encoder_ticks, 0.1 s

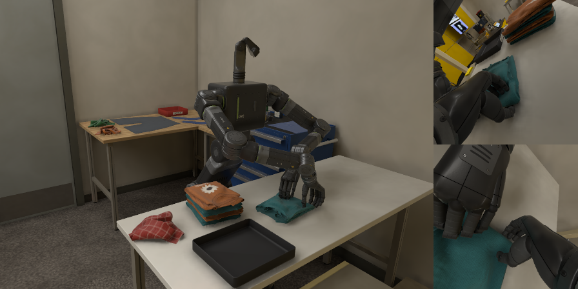R joints 66 13 -82 60 91 -62 -56, 500 -2 819, 1 -15 -99, -10 98 -15, 39, tips 15 19 124, 21 73 125, 4 74 125, -13 75 122, -28 77 110. L joints 52 35 -86 106 48 -36 8, 376 -14 819, 6 -14 -99, -37 91 -16, 39, tips 15 -20 124, 21 -74 125, 4 -74 125, -12 -75 122, -28 -76 109. Torso joints 343. Base. Camera 1303 -1109 1482, -77 57 -29, 59 80 2
2795,2199,1113,2734,3088,1341,1407,39,15,19,124,21,73,125,4,74,125,-13,75,122,-28,77,110,2639,2443,1075,3255,2597,1635,2142,39,15,-20,124,21,-74,125,4,-74,125,-12,-75,122,-28,-76,109,343,0,0,2048

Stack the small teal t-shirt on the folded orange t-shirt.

2795,2198,1112,2732,3088,1341,1406,39,15,20,125,21,74,125,4,73,125,-13,74,122,-28,77,110,2638,2442,1074,3252,2596,1637,2141,40,15,-20,125,21,-73,125,4,-74,125,-12,-74,122,-28,-76,109,343,0,0,2048
